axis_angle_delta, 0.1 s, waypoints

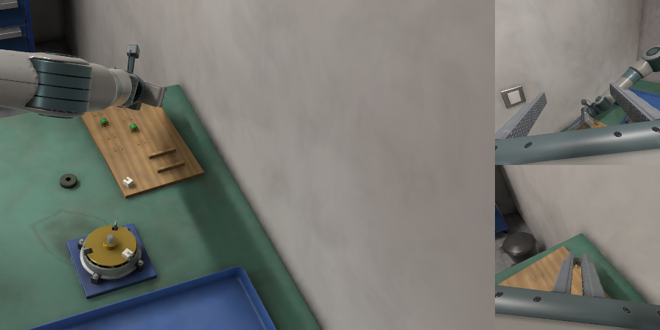R 797 -227 84, 65 43 -63, 55 -83 0, 15. L 560 -11 463, 55 -83 -7, -83 -55 6, 128. Camera 18 -1344 1222, 51 49 -71, 77 -63 12

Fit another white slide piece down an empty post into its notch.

right position: -3.6 -4.2 2.6; rotation: 0.25 -0.38 -0.89 5.9; gripper: 0.9
left position: -0.1 -0.1 0.0; rotation: 0.54 -0.70 0.47 0.1
